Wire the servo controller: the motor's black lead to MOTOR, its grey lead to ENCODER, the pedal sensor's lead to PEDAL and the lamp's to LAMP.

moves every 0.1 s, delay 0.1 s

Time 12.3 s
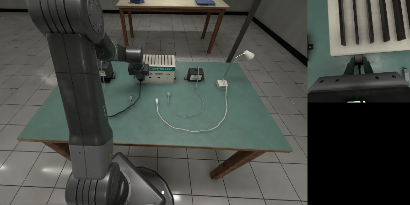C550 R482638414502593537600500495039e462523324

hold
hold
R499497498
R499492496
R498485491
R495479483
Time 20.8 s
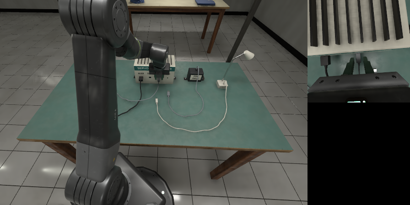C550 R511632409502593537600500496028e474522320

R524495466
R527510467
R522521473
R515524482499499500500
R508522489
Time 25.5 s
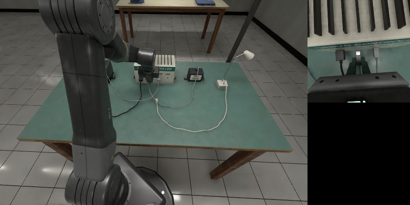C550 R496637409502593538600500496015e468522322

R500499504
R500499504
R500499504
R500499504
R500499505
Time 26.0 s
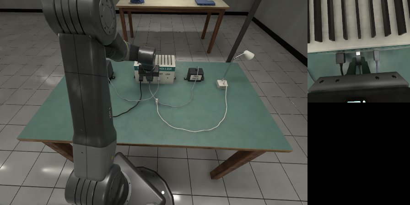C550 R496637412501593537600500496015e468523324

R500499506
R500499506
R500499507
R500500508
R500499508
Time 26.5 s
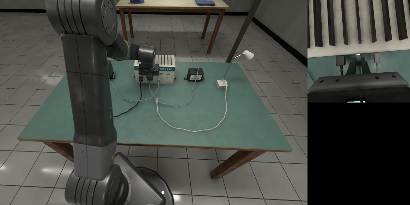C550 R496637414501593537600500496015e468524326

R500499508
R501499509
hold
hold
R500500503
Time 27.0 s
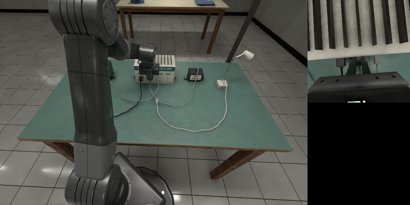C550 R496637415501594535600500496015e469525327

R500500498
R500500497
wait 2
R500499498500500500514
R500499498500500500513
hold
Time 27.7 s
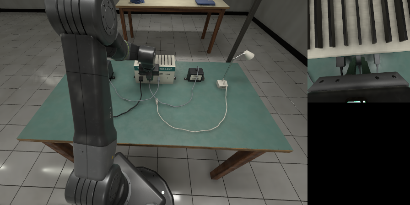C550 R496637413501592538600500496015e468524325

R500499498
R499497497
R499492496
R500485490
R502479481
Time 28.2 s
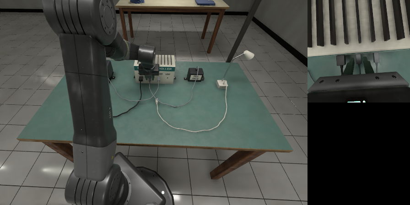C550 R496635412501593538600500496028e468522321

R506480470500499500497
R509488459500498500500
R511495453500498500500
R512500451499497500500
R512504452499497500500
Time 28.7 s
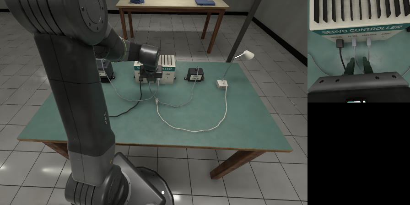C550 R501628392500592538600500499025e469514304

R512507453500497500500
R510513458500497500500
R508520467499497499500
R505523478499498499500
R503520487500498500500
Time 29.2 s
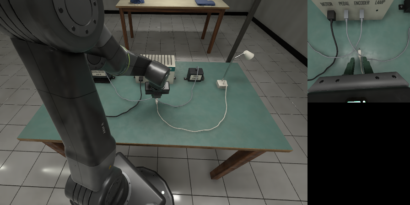C550 R506636371499593538600500505025e471512299

R501515492
R500508496
hold
R499501499
hold
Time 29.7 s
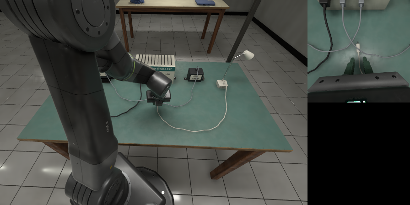C550 R507642368498592538600500506025e473513301

hold
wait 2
R500504499
R500510499
R499516502
R499517507
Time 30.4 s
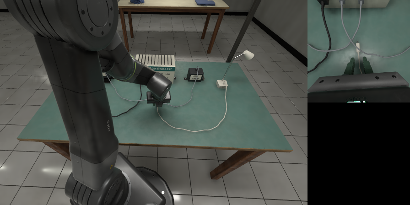C550 R507645368498593538600500506025e475515305

R498511515499500500500
R498503520
R498499519
R498499515
R499500508
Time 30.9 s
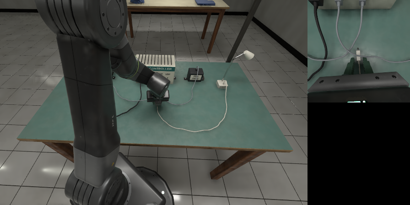C550 R507649376498593537600500506025e476518312

R499500502
hold
R499499499501500500475
R500499500
R500499501500500500500
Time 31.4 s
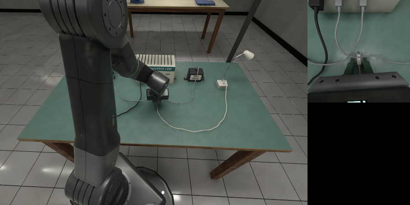C550 R506649378498593537600500506025e476518313

hold
hold
hold
R499500499
hold
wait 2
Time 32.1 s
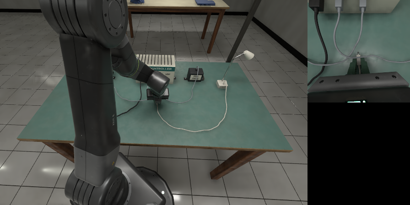C550 R507649378498593537600500506012e476518313

R500499493
R500496486
R501489478
R502481476500501500500
R506472493500503500500
R511468516500503500500
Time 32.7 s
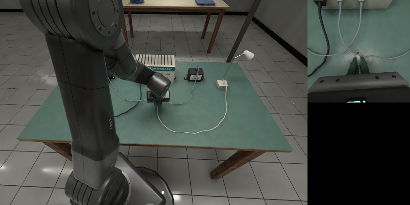C550 R507643369498593538600500505012e473514302

R517478534499503500500
R522491543500503499500
R523497546501503499500
R522498545501503500500
R518500543500503500500
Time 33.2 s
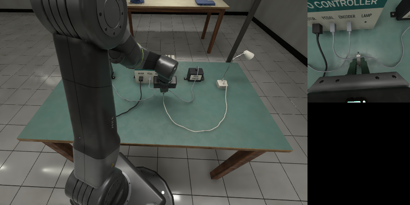C550 R518635390500593537600500499012e478519314

R513502539
R508503530501501499500
R503504522501501500500
R500502513
R500501506
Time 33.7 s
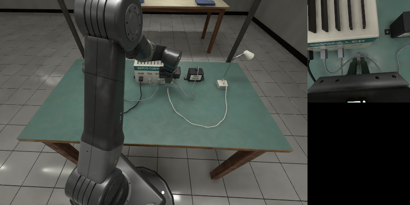C550 R524637408501593537600500496012e482526324

hold
hold
hold
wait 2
R500499501
R500499503
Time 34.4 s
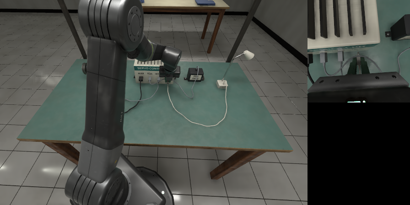C550 R524637409501593537600500496012e482527325

R499499504
R499500504
R500500504
R500499504
R500499505501501499500
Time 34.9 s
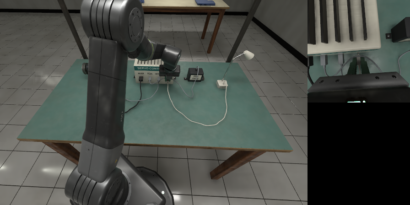C550 R524637411501593537600501496012e482528327

R500499507
R501499508
R501499509
R501499508
R501499509
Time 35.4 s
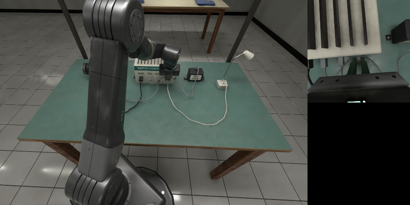C550 R524637413501593536600500496012e482529329

R501499510
hold
hold
R500499504503500499500
R500499499
R500499498
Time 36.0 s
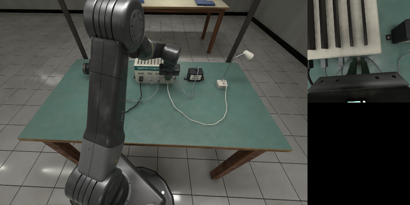C550 R524637413502593536600500496012e482528328

R500499498
hold
hold
R500499498500500500515
R500499498500500500513
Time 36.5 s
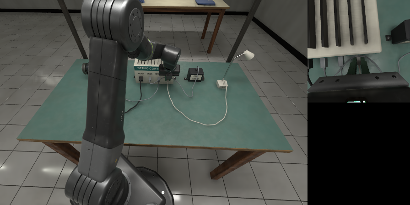C550 R524637412502593538600500496012e482528327

hold
hold
R499496498
R499491496
R499482491
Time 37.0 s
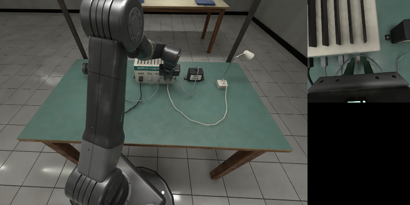C550 R524635411502593538600500496025e481527325

R499473484
R498466475
R498465467
R498467464
R498471465
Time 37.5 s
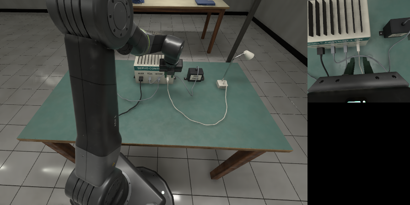C550 R523618397502593538600500496025e477517309

R498476470
R498482477
R499489485
R499494492
R499497496
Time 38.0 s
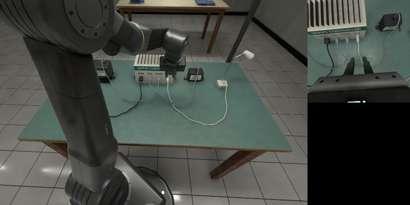C550 R523610386502593538600500496025e473512297

hold
hold
R499499500
hold
hold
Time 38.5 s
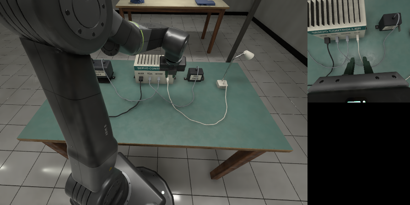C550 R523609386502593537600500496025e473512297

hold
hold
hold
hold
hold
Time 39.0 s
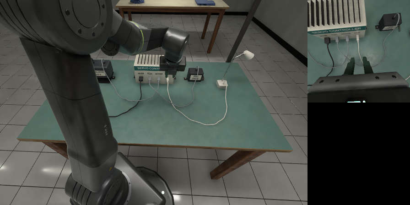C550 R523609386502593537600500496025e473512297

done
